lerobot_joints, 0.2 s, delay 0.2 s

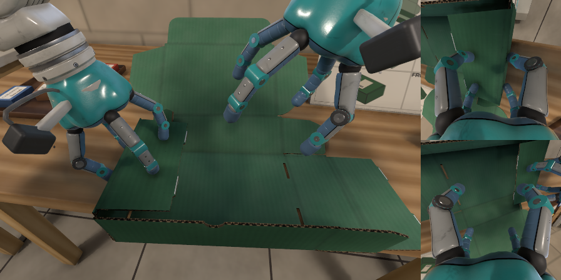R joints 57 34 -54 118 68 -85 43, 370 -36 922, 7 37 -93, 73 62 30, 110, tips 0 -62 124, 62 0 123, 0 61 124, -61 0 123. L joints 39 46 -50 123 63 -84 32, 348 138 842, 3 -31 -95, -76 61 -22, 75, tips 0 44 124, 45 0 123, 0 -45 123, -44 0 123. Torso joints 449. Base. Head 7 42. Camera 160 10 1049, 74 9 -67, 12 -99 0
{"right_j1.pos": 57.1, "right_j2.pos": 34.0, "right_j3.pos": -54.3, "right_j4.pos": 118.1, "right_j5.pos": 67.9, "right_j6.pos": -85.3, "right_j7.pos": 42.6, "right_grip.pos": 87, "right_thumb_x.pos": 0.0, "right_thumb_y.pos": -61.9, "right_thumb_z.pos": 123.5, "right_index_x.pos": 61.7, "right_index_y.pos": 0.0, "right_index_z.pos": 122.9, "right_middle_x.pos": 0.0, "right_middle_y.pos": 61.4, "right_middle_z.pos": 123.5, "right_ring_x.pos": -61.4, "right_ring_y.pos": 0.0, "right_ring_z.pos": 123.3, "left_j1.pos": 38.8, "left_j2.pos": 45.5, "left_j3.pos": -50.4, "left_j4.pos": 123.0, "left_j5.pos": 63.5, "left_j6.pos": -83.9, "left_j7.pos": 31.5, "left_grip.pos": 59, "left_thumb_x.pos": 0.0, "left_thumb_y.pos": 43.6, "left_thumb_z.pos": 123.6, "left_index_x.pos": 44.6, "left_index_y.pos": 0.0, "left_index_z.pos": 122.8, "left_middle_x.pos": 0.0, "left_middle_y.pos": -44.6, "left_middle_z.pos": 123.1, "left_ring_x.pos": -44.3, "left_ring_y.pos": 0.0, "left_ring_z.pos": 123.0, "t1.pos": 449.5, "forward.pos": 0.0, "left.pos": 0.0, "turn_left.pos": 0.0, "pan.pos": 7.0, "tilt.pos": 41.9}

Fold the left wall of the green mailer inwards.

{"right_j1.pos": 46.7, "right_j2.pos": 40.6, "right_j3.pos": -38.8, "right_j4.pos": 108.8, "right_j5.pos": 77.5, "right_j6.pos": -65.6, "right_j7.pos": 22.7, "right_grip.pos": 87, "right_thumb_x.pos": 0.0, "right_thumb_y.pos": -61.9, "right_thumb_z.pos": 123.5, "right_index_x.pos": 61.0, "right_index_y.pos": 0.0, "right_index_z.pos": 123.7, "right_middle_x.pos": 0.0, "right_middle_y.pos": 60.9, "right_middle_z.pos": 123.7, "right_ring_x.pos": -60.7, "right_ring_y.pos": 0.0, "right_ring_z.pos": 123.6, "left_j1.pos": 38.8, "left_j2.pos": 45.5, "left_j3.pos": -50.6, "left_j4.pos": 122.7, "left_j5.pos": 63.6, "left_j6.pos": -84.0, "left_j7.pos": 31.4, "left_grip.pos": 59, "left_thumb_x.pos": 0.0, "left_thumb_y.pos": 43.6, "left_thumb_z.pos": 122.6, "left_index_x.pos": 44.8, "left_index_y.pos": 0.0, "left_index_z.pos": 122.7, "left_middle_x.pos": 0.0, "left_middle_y.pos": -44.6, "left_middle_z.pos": 122.8, "left_ring_x.pos": -44.5, "left_ring_y.pos": 0.0, "left_ring_z.pos": 123.1, "t1.pos": 449.2, "forward.pos": 0.0, "left.pos": 0.0, "turn_left.pos": 0.0, "pan.pos": 7.0, "tilt.pos": 41.9}
